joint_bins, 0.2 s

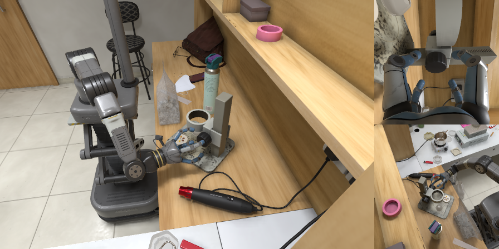R joints -24 77 66 92 88 -97, 364 402 118, -35 94 0, 68 26 69, 80, tips 0 -47 123, 46 0 123, 0 46 123, -47 0 123. Torso joints 200. Camera 860 313 674, -73 9 -68, 14 99 -2

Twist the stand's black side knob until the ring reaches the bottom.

141 125 131 117 136 129 166 128 128 128 128 128 128 128 128 128 128 128 128 128
